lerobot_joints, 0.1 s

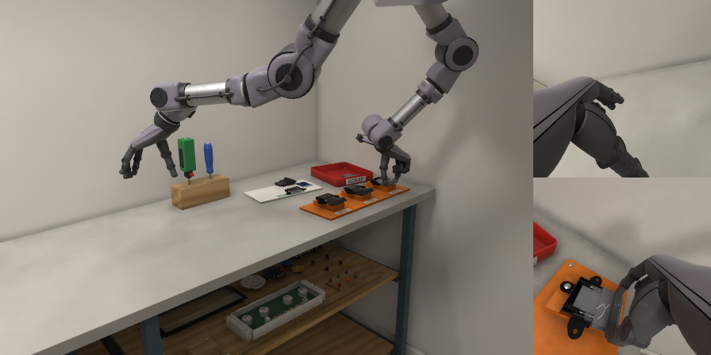R joints -44 16 87 -8 -74 151, -29 -467 848, -1 0 -100, -75 -66 0, 30, tips 14 14 124, 23 74 125, 5 44 72, -11 40 63, -27 38 57. L joints 29 -15 55 160 49 -169, 623 5 996, 0 0 -100, -100 0 0, 96, tips 15 12 123, 26 -105 124, 5 -106 125, -16 -106 122, -40 -102 103. Torso joints 788. Base. Camera 114 1005 1298, 19 -94 -29, -98 -19 -3
{"right_j1.pos": -43.8, "right_j2.pos": 15.9, "right_j3.pos": 86.6, "right_j4.pos": -8.2, "right_j5.pos": -73.9, "right_j6.pos": 150.9, "right_grip.pos": 31, "right_thumb_x.pos": 14.2, "right_thumb_y.pos": 13.6, "right_thumb_z.pos": 124.1, "right_index_x.pos": 22.9, "right_index_y.pos": 73.6, "right_index_z.pos": 125.3, "right_middle_x.pos": 5.0, "right_middle_y.pos": 43.5, "right_middle_z.pos": 71.6, "right_ring_x.pos": -11.4, "right_ring_y.pos": 40.2, "right_ring_z.pos": 63.2, "right_little_x.pos": -27.1, "right_little_y.pos": 37.8, "right_little_z.pos": 57.4, "left_j1.pos": 29.0, "left_j2.pos": -15.0, "left_j3.pos": 55.1, "left_j4.pos": 160.0, "left_j5.pos": 48.6, "left_j6.pos": -168.6, "left_grip.pos": 100, "left_thumb_x.pos": 15.0, "left_thumb_y.pos": 12.0, "left_thumb_z.pos": 123.1, "left_index_x.pos": 25.9, "left_index_y.pos": -105.4, "left_index_z.pos": 124.4, "left_middle_x.pos": 5.0, "left_middle_y.pos": -106.2, "left_middle_z.pos": 125.3, "left_ring_x.pos": -16.1, "left_ring_y.pos": -106.3, "left_ring_z.pos": 121.7, "left_little_x.pos": -39.7, "left_little_y.pos": -102.0, "left_little_z.pos": 103.2, "t1.pos": 787.7, "forward.pos": 0.0, "left.pos": 0.0, "turn_left.pos": 0.0}

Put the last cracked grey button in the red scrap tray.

{"right_j1.pos": -44.0, "right_j2.pos": 16.0, "right_j3.pos": 87.2, "right_j4.pos": -8.0, "right_j5.pos": -74.2, "right_j6.pos": 150.9, "right_grip.pos": 16, "right_thumb_x.pos": 15.8, "right_thumb_y.pos": 28.9, "right_thumb_z.pos": 122.2, "right_index_x.pos": 21.9, "right_index_y.pos": 59.6, "right_index_z.pos": 122.3, "right_middle_x.pos": 5.0, "right_middle_y.pos": 43.5, "right_middle_z.pos": 68.6, "right_ring_x.pos": -11.4, "right_ring_y.pos": 40.2, "right_ring_z.pos": 60.2, "right_little_x.pos": -27.1, "right_little_y.pos": 37.8, "right_little_z.pos": 56.2, "left_j1.pos": 29.0, "left_j2.pos": -15.0, "left_j3.pos": 55.1, "left_j4.pos": 160.0, "left_j5.pos": 48.6, "left_j6.pos": -168.6, "left_grip.pos": 100, "left_thumb_x.pos": 15.0, "left_thumb_y.pos": 12.0, "left_thumb_z.pos": 123.1, "left_index_x.pos": 25.9, "left_index_y.pos": -105.4, "left_index_z.pos": 124.4, "left_middle_x.pos": 5.0, "left_middle_y.pos": -106.2, "left_middle_z.pos": 125.3, "left_ring_x.pos": -16.1, "left_ring_y.pos": -106.3, "left_ring_z.pos": 121.7, "left_little_x.pos": -39.7, "left_little_y.pos": -102.0, "left_little_z.pos": 103.2, "t1.pos": 787.7, "forward.pos": 0.1, "left.pos": 0.1, "turn_left.pos": 0.0}
